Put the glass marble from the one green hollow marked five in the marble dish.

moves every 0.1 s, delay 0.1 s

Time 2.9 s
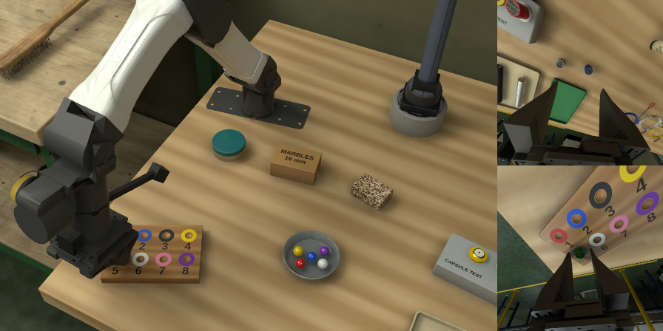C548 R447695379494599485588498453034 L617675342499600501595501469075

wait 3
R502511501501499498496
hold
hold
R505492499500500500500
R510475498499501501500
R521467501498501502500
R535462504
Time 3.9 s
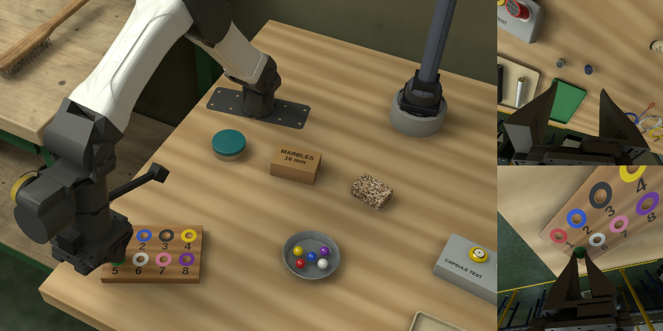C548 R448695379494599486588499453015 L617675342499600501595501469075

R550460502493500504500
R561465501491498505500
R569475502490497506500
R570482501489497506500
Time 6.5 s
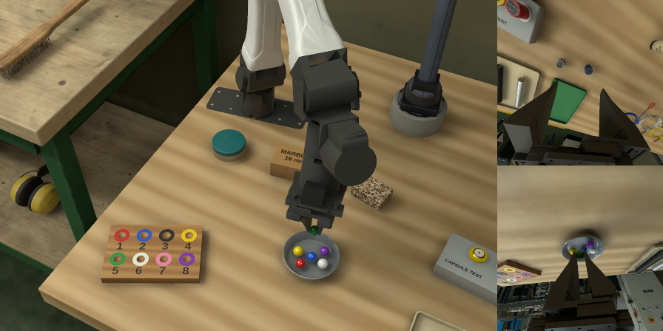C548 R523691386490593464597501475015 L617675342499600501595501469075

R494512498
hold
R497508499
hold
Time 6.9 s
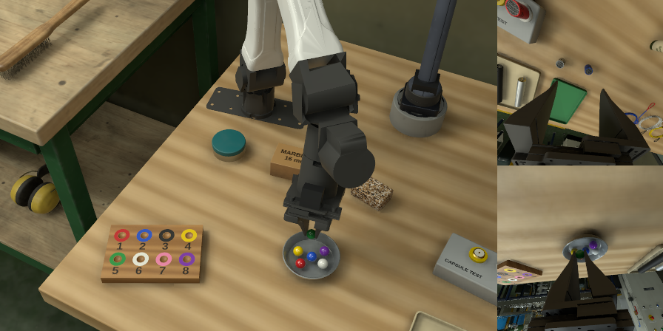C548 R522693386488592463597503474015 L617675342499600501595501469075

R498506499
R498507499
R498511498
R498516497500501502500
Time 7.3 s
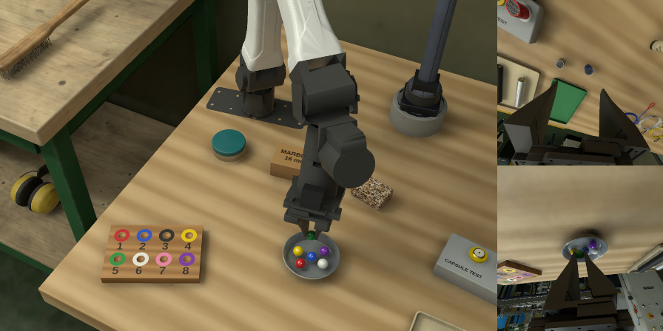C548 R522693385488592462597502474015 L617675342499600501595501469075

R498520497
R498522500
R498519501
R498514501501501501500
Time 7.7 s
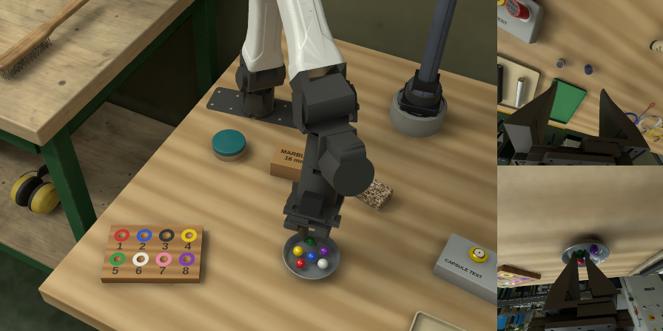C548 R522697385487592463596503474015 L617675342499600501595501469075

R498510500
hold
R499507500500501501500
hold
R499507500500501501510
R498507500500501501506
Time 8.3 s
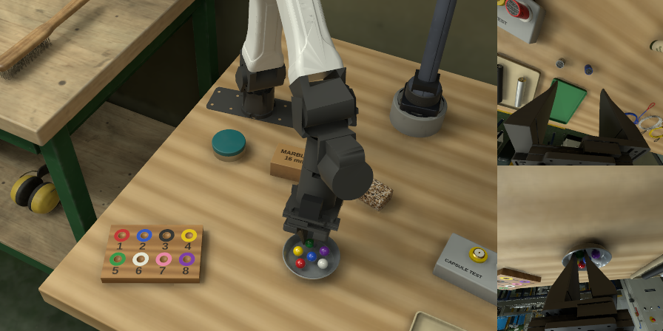C548 R521698386487592463596503474015 L617675342499600501595501469075

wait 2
R498505500
R499496499498501500500
R500486496495501499500
R500477495493500498500
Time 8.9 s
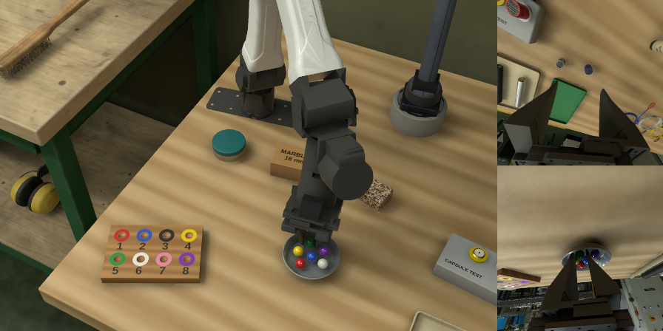C548 R521698385487592462596503474021 L617675342499600501595501469075

R501468494491501498500
R500459500493501499500
R500455509498502500500
R500451517500502501500
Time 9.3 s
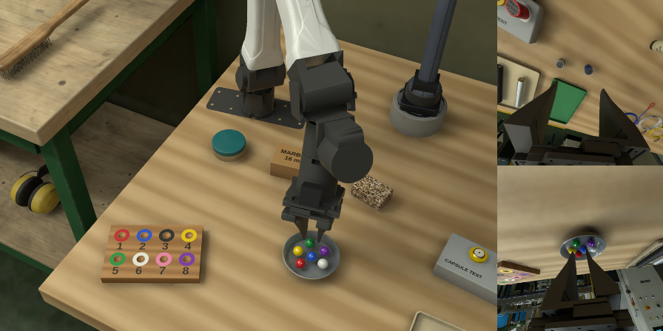C548 R522690385489589456596499474021 L617675342499600501595501469075

R503449522500502501519
R505455523499501501500
R505465520498500500500
R502478514
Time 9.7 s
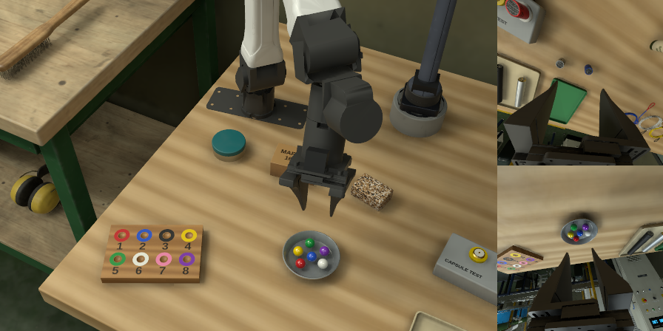C548 R524677389490588454597498474040 L617675342499600501595501469075

hold
hold
hold
hold
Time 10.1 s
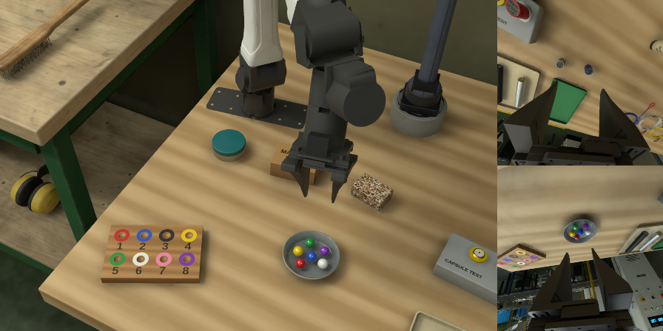C548 R524675391490589455597498474040 L617675342499600501595501469075

hold
hold
hold
hold
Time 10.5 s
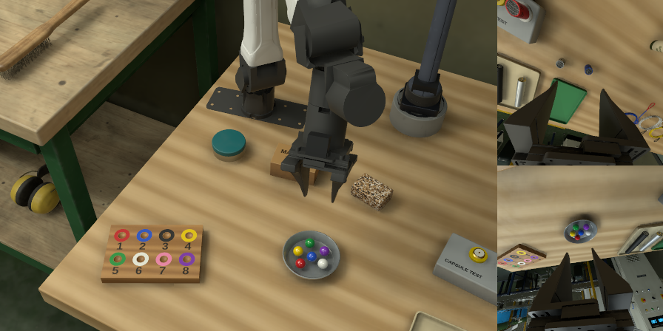C548 R524675391490589455597498474040 L617675342499600501595501469075

hold
hold
hold
hold
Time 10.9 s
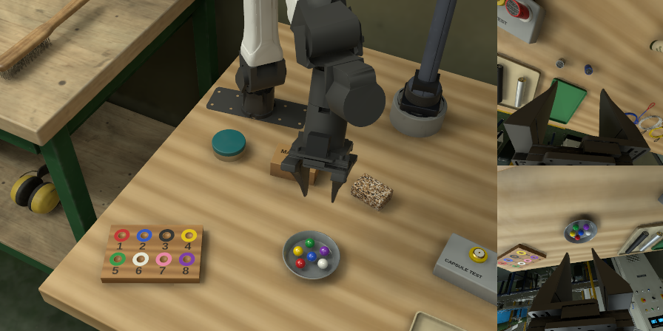C548 R524675391490589455597498474040 L617675342499600501595501469075

done
